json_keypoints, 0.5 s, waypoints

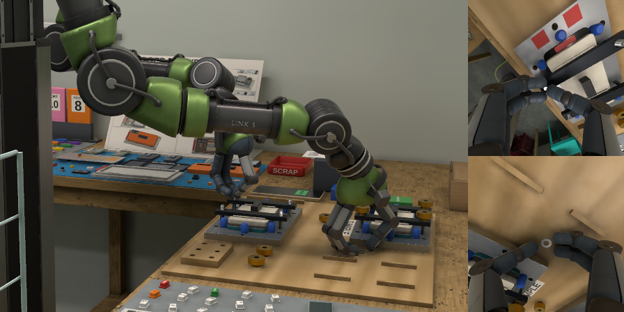R 572 14 6, 4 3 -100, -80 -60 -5, 20, tips 0 -19 129, 12 18 130, -12 18 131. L 315 141 48, 4 -3 -100, 78 -62 5, 0, tips 0 9 129, 12 -8 130, -12 -5 129. Base. Camera 669 -1224 411, -25 95 -20, 97 26 3
{"right": {"points": [567.5, 10.5, 125.8, 588.3, 26.1, 7.0, 556.6, 2.2, 5.0], "thumb": [0.0, -19.1, 129.2], "index": [11.5, 17.8, 130.3], "middle": [-11.5, 17.7, 130.5]}, "left": {"points": [309.8, 144.6, 167.6, 322.5, 134.8, 48.2, 306.8, 147.2, 47.2], "thumb": [0.0, 9.1, 128.7], "index": [11.5, -7.7, 130.0], "middle": [-11.5, -5.0, 129.1]}, "base": [0.0, 0.0, 0.000]}

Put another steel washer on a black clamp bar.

{"right": {"points": [567.3, 10.4, 125.2, 581.4, 20.8, 6.0, 563.7, 7.4, 4.8], "thumb": [0.0, -10.8, 129.2], "index": [11.5, 8.5, 130.3], "middle": [-11.5, 8.6, 130.4]}, "left": {"points": [309.2, 145.0, 166.8, 321.7, 135.1, 47.4, 306.0, 147.5, 46.4], "thumb": [0.0, 5.0, 126.7], "index": [11.5, -4.8, 129.1], "middle": [-11.5, -4.0, 129.1]}, "base": [0.0, -0.1, 0.000]}
